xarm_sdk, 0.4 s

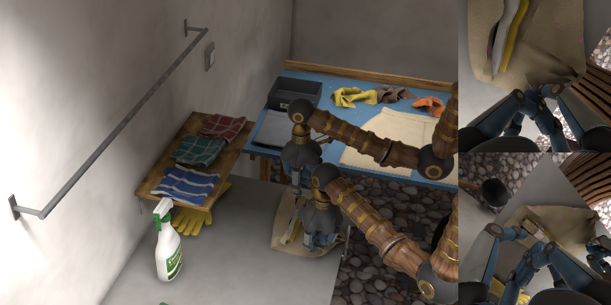R 529 -235 1017, -7 -1 -100, 4 100 -1, 45, tips 0 -32 176, -25 0 113, 0 32 179, 14 0 153. L 439 -57 938, 4 -5 -100, -39 -92 3, 0, tips 0 4 174, -25 0 113, 0 -12 179, 16 0 150. Base. Camera 279 1205 2206, 27 -76 -59, -95 -32 -1
right.set_servo_cartesian([529.0, -234.5, 1016.9, -179.4, -4.0, 177.5])
right.set_gripper_position(194)
right.move_thumb(0.0, -32.3, 175.6)
right.move_index(-25.2, -0.1, 113.5)
right.move_middle(0.0, 31.9, 179.5)
right.move_ring(13.9, 0.0, 153.5)
left.set_servo_cartesian([438.5, -57.4, 937.9, 178.1, -3.0, -22.8])
left.set_gripper_position(0)
left.move_thumb(0.0, 4.1, 174.2)
left.move_index(-25.4, 0.0, 112.8)
left.move_middle(0.5, -12.2, 178.6)
left.move_ring(15.5, 0.3, 149.5)
base.move(0.0, 0.0, 0.0)

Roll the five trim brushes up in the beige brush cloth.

right.move_thumb(0.0, -32.2, 175.6)
right.move_index(-25.8, -0.2, 113.7)
right.move_middle(0.0, 32.0, 179.4)
right.move_ring(16.0, 0.0, 151.7)
left.set_servo_cartesian([432.1, -50.8, 950.4, 177.7, -5.5, -30.7])
left.move_thumb(0.0, 1.5, 172.5)
left.move_index(-26.1, 0.0, 113.4)
left.move_middle(0.2, -3.3, 173.7)
left.move_ring(18.1, 0.3, 146.9)
